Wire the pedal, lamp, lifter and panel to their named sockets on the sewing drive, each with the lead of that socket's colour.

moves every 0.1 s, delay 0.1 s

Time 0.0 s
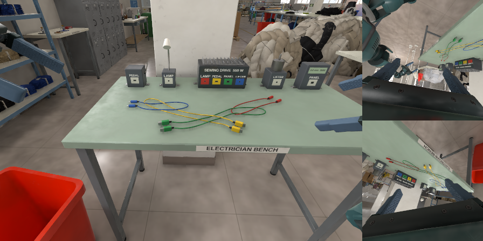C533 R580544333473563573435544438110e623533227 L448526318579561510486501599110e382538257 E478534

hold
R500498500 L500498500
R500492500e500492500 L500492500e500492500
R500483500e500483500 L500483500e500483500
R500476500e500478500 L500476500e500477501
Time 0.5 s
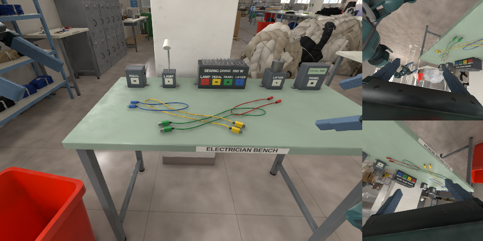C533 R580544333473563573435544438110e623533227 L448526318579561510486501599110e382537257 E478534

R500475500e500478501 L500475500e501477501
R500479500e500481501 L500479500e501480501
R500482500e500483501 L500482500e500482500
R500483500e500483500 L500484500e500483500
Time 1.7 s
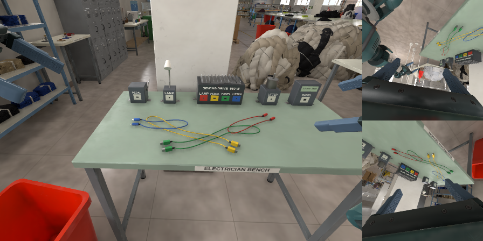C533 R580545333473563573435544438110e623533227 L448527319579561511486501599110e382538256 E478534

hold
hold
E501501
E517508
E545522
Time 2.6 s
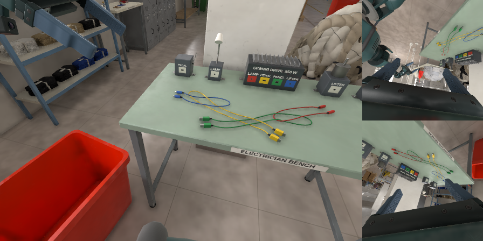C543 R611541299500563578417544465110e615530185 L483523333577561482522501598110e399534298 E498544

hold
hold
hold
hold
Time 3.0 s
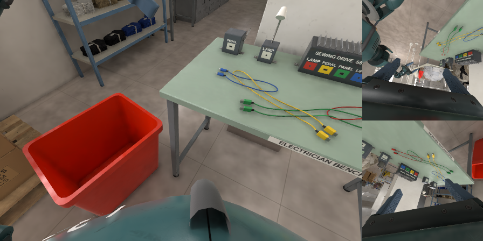C548 R620540283512563577413544477110e607529170 L498522335574561471536501593110e411533313 E507548

hold
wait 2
R491494509504498506460 L512491496494499495460
R482487520509496513460 L526482493488498489460
R475480528514495520460 L536473491482497484460
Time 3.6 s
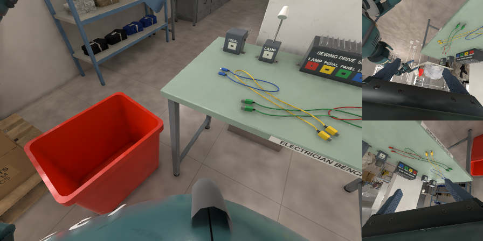C548 R617537287504559581410537477100e609530172 L504518334578553467535506593099e413534315 E507548

R471475531516495525460 L540467491477496481460
R470470530516495528460 L538464494474496481460
R472468527515495529460 L534464498473495483460
R477467525514496529460 L531465502472495485460
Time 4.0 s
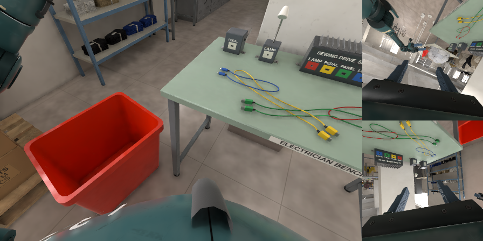C548 R605526299479536591403506476064e617534180 L519504331590517460534531589063e421539318 E507548

R482468521512497528467 L528467506471495486467
R489479513507498518500 L525470511470494487500
L523473515470494489500
L521477518470494490500
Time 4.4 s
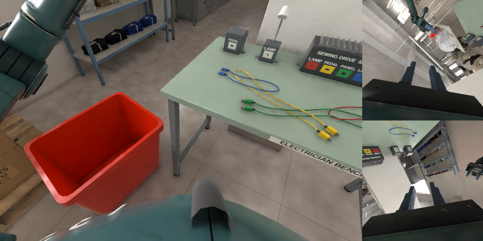C548 R600517305469519593405483472031e622535185 L531491335593484467535560572030e429544320 E507548

L520481522470494491500
L519487525469494493500
L518491527469494494500
L517497529469494495500
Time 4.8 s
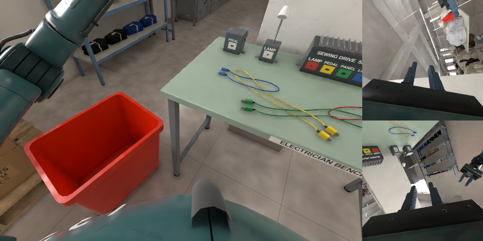C548 R600517305469519593405483472031e621535185 L539485346592464487538582542030e434546321 E507548

L516502528470495496500
L510502518481496498500
L503501507
hold
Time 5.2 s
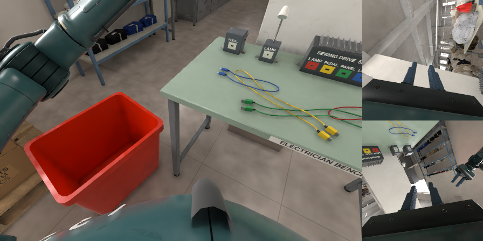C548 R600517305469519593405483472031e621535185 L543485353591459503539590520030e435545321 E507548

L499500500500500500500
L500500500
R499498501501500501500 L501500501499500499500
R495490505503498507500 L503498506493499497500
R490481510505497515500 L505498512485499495500
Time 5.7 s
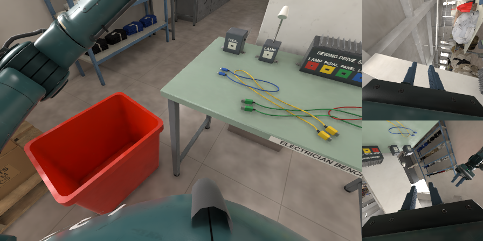C548 R599516306469517593406482472031e622535186 L543485354591458504540590518030e436546321 E507548

R488472514507496523500 L508501520477498493500
R489465516508496528500 L510506526472496492500
R492464517508496530500 L512513529469495493500
R496466516507497531500 L512520529468495494500
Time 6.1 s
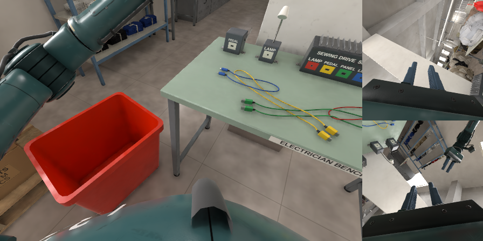C548 R595504312461495592418455464031e627536194 L547487363586454523549586489030e439546321 E507548

R501469516505497531500 L513528528468495497500
R505472517503498532500 L513536527468494499500
R509477518502499532500 L513542523468494501500
R512481519501500532500 L513549518467494504500
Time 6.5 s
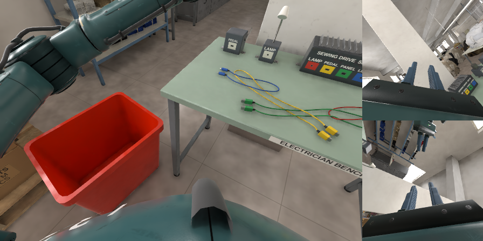C548 R596491319466472590448426457031e631534203 L552500374581468549555571456030e441540322 E507548

R515486519500500531500 L513554513468494506500
R517492520498501531500 L512558508469494507500
R519498522496501532500 L511561501469495509500
R519503523495502532500 L508562494469495511500
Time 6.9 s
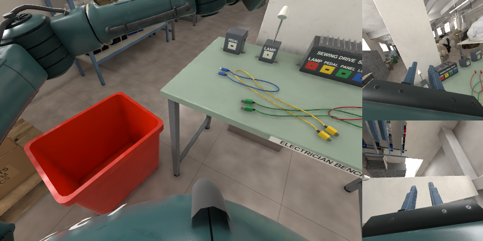C548 R602486327482461590486410458031e633531210 L558523379577501563555549432030e444531321 E507548

R519508523494502531500 L505562488471496512500
R519514524493503530500 L504562482472497513500
R517521524491503530500 L501559477473497514500
R515527524489503530500 L498557471473498515500e514494499
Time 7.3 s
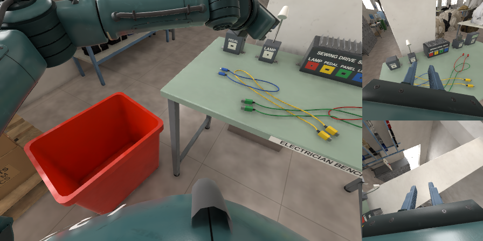C548 R610491337502466594527410466031e636534221 L559549373570540559552528419030e449527321 E507548

R512532522488504529500 L495555467474498516500
R509537521487504528500 L492551464475499517500
R505542520485504527500e499521529 L490545463478500516500
R502545518484505527500 L489536466481501514500
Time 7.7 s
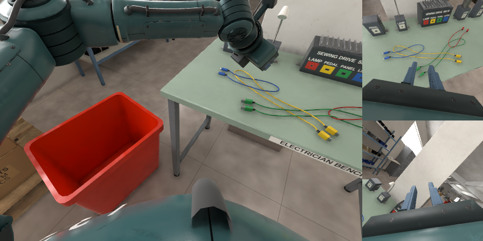C548 R615505347518487598562424479031e636541232 L556571359555574540550509414030e453528321 E507548

R497549515482505526500 L491526474485500511500
R494551511481505525500 L493516481490500508500
R489554507480504524500 L496508489495500505500
R484555503479504523500
